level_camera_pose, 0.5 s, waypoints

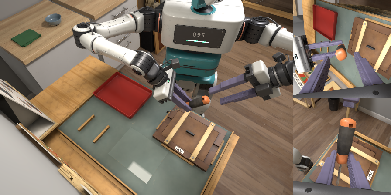R 147 611 409, 66 74 -13, -21 2 -98, 27. L 238 529 390, -69 70 15, 69 71 -15, 58. Base. Camera 798, -2 81 59, 100 2 0
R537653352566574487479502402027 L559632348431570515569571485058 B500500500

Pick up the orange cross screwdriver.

R536653352566574487479502402000 B500500462
